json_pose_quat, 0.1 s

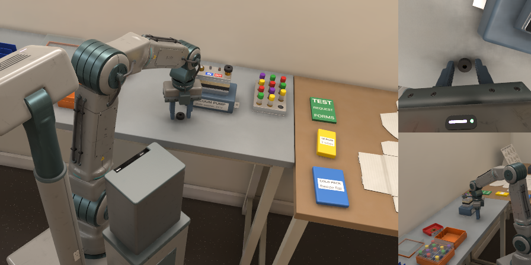R 125 -395 17, -1 1 -100, -58 -81 0, 41. Base. Camera -530 353 931, 43 -56 -70, -73 -67 9
{"arm": {"position": [0.125, -0.395, 0.017], "rotation": [0.003, -0.953, 0.304, 0.005], "gripper": 0.041}, "base": [0.000, 0.000, 0.000]}

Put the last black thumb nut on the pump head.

{"arm": {"position": [0.126, -0.395, 0.017], "gripper": 0.021}}
